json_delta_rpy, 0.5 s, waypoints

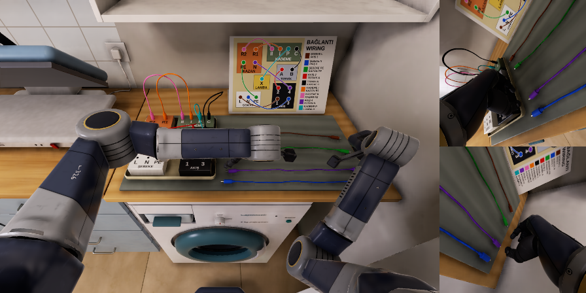R 493 -443 970, 0 -53 -85, 100 0 0, 12, tips 15 28 124, 15 66 125, 6 44 74, -10 40 66, -21 39 59. L 492 -23 967, 0 38 -93, -100 -1 0, 11, tips 15 -28 125, 15 -66 125, 6 -44 74, -10 -40 66, -21 -39 60. Base. Head 0 48. Camera 112 -1 1454, 67 0 -75, 0 -100 0

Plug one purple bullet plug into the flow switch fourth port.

{"right": {"position": {"x": -1.3, "y": -0.7, "z": -12.1}, "rotation": {"roll": 0.1, "pitch": 0.1, "yaw": 0.0}, "thumb": {"thumb_x": -0.1, "thumb_y": 0.5, "thumb_z": -0.1}, "index": {"index_x": 0.4, "index_y": 0.6, "index_z": 0.3}, "middle": {"middle_x": -0.1, "middle_y": 0.2, "middle_z": -0.7}, "ring": {"ring_x": 0.0, "ring_y": -0.1, "ring_z": 0.0}, "little": {"little_x": 0.4, "little_y": 0.3, "little_z": -0.1}}, "left": {"position": {"x": -0.3, "y": -0.8, "z": -9.4}, "rotation": {"roll": 0.1, "pitch": 0.1, "yaw": 0.0}, "grip": 0.11, "thumb": {"thumb_x": 0.2, "thumb_y": -0.1, "thumb_z": 0.0}, "index": {"index_x": -0.4, "index_y": 0.9, "index_z": -0.1}, "middle": {"middle_x": -0.1, "middle_y": -0.1, "middle_z": 0.2}, "ring": {"ring_x": 0.0, "ring_y": -0.1, "ring_z": 0.1}, "little": {"little_x": -0.2, "little_y": 0.0, "little_z": -0.4}}, "base": {"forward": -0.4, "left": 0.1, "turn_left": 0.0}, "head": {"pan": -0.3, "tilt": -0.2}}
